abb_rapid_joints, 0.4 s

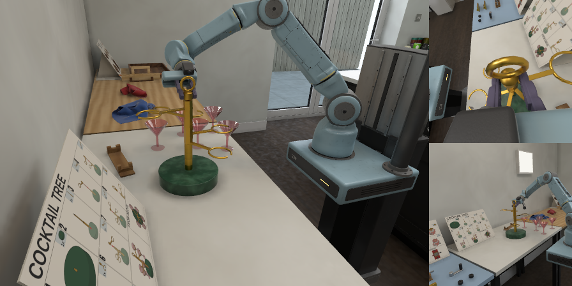R joints 31 39 17 84 16 101 -154, 596 -33 293, 0 88 -48, 100 0 0, 28. Torso joints 514. Camera 797 760 524, -30 -85 -43, -95 31 3
MoveAbsJ [31.3,38.7,17.3,84.4,16.0,101.5,-153.8], vmax, fine, tool0;
g_MoveTo 27.6;
Set_torso [514.4];

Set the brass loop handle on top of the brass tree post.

MoveAbsJ [31.3,38.9,17.2,84.6,16.0,101.0,-153.9], vmax, fine, tool0;
g_MoveTo 0.8;
